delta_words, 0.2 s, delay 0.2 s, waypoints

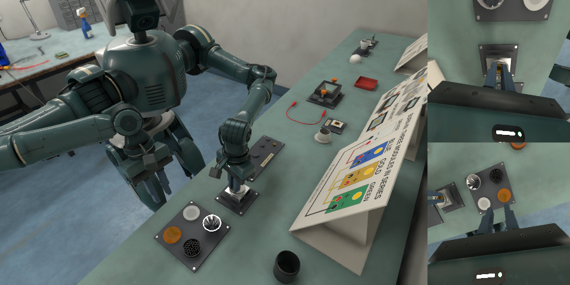R -149 513 394, 24 94 -24, -71 1 -70, 24. L 42 598 481, 0 100 0, -61 0 79, 11. Base. Camera 671, -2 66 75, 100 3 0

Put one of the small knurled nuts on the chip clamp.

R right 1 L down 1 cw 27 close 4 B500500500
